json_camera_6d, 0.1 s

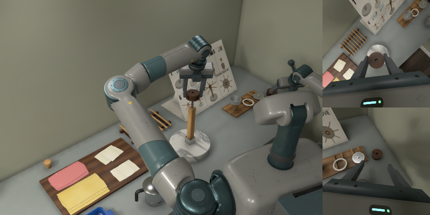R 631 -89 1852, -7 25 97, 99 -7 9, 90. L 132 -58 1468, -2 61 79, 100 -1 4, 57. Base. Camera 1156, -1 -79 -61
{"right": {"position": [0.631, -0.089, 1.852], "rotation": [-0.093, -0.967, 0.239, 0.993, -0.073, 0.092], "gripper": 0.090}, "left": {"position": [0.132, -0.058, 1.468], "rotation": [-0.033, -0.794, 0.607, 0.999, -0.014, 0.035], "gripper": 0.057}, "base": [0.000, 0.000, 0.000]}

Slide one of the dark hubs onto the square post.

{"right": {"position": [0.631, -0.089, 1.852], "rotation": [-0.093, -0.967, 0.239, 0.993, -0.073, 0.092], "gripper": 0.090}, "left": {"position": [0.132, -0.053, 1.468], "rotation": [-0.036, -0.834, 0.551, 0.999, -0.023, 0.030], "gripper": 0.047}, "base": [0.000, 0.000, 0.000]}
